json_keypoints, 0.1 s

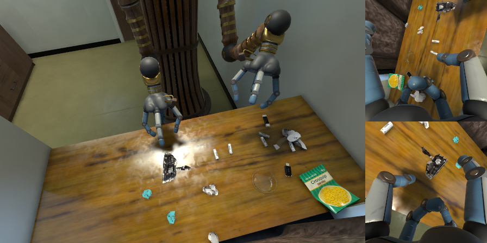R 696 -191 932, 61 0 -80, -12 -99 -9, 80, tips 0 -50 179, 109 0 179, 0 49 179, 26 0 113. L 729 168 1070, 54 -39 -74, -59 -81 0, 80, tips 0 50 178, 139 0 161, 0 -50 179, 26 0 114. Camera 1116 -163 1610, -55 8 -83, 22 97 -5
{"right": {"points": [623.3, -190.9, 1027.2, 701.8, -141.3, 936.4, 690.2, -240.0, 927.3], "thumb": [0.0, -50.0, 179.1], "index": [109.5, 0.0, 178.9], "middle": [0.1, 49.4, 179.1], "ring": [25.9, 0.0, 113.5]}, "left": {"points": [664.3, 215.3, 1158.8, 699.6, 127.6, 1069.6, 758.7, 208.2, 1069.7], "thumb": [0.0, 50.1, 178.5], "index": [139.3, 0.0, 160.9], "middle": [0.1, -49.6, 178.8], "ring": [25.8, 0.0, 113.6]}}

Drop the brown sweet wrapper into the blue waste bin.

{"right": {"points": [678.6, -184.4, 1035.3, 757.5, -143.1, 940.6, 741.4, -241.8, 937.0], "thumb": [0.0, -50.2, 179.4], "index": [109.4, 0.0, 179.0], "middle": [0.2, 49.7, 179.2], "ring": [25.8, 0.0, 113.7]}, "left": {"points": [664.2, 215.3, 1158.8, 699.4, 127.3, 1069.7, 758.7, 208.2, 1069.7], "thumb": [0.0, 50.7, 179.0], "index": [139.5, 0.0, 160.4], "middle": [0.2, -49.2, 178.7], "ring": [25.9, 0.0, 113.4]}}
